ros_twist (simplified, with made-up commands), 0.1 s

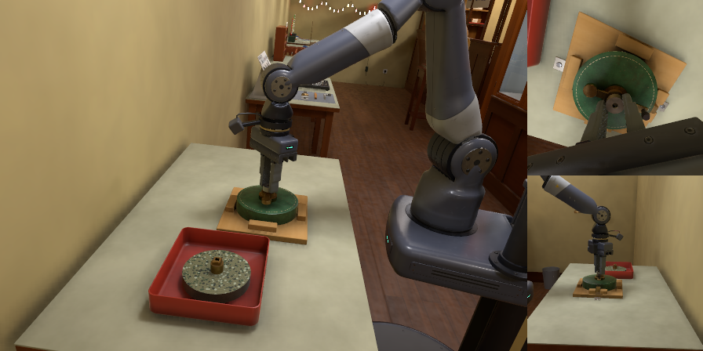R 458 162 81, 0 0 -100, 78 -63 0, 25. Base. Camera 277 889 440, 24 -88 -41, -95 -29 8

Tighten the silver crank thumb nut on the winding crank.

twist: {linear: {x: 0.000, y: 0.000, z: 0.000}, angular: {x: 0.00, y: 0.00, z: 0.00}}
gripper: {position: 0.000}
cmd_vel: {linear: {x: 0.000, y: 0.000}, angular: {z: 0.00}}
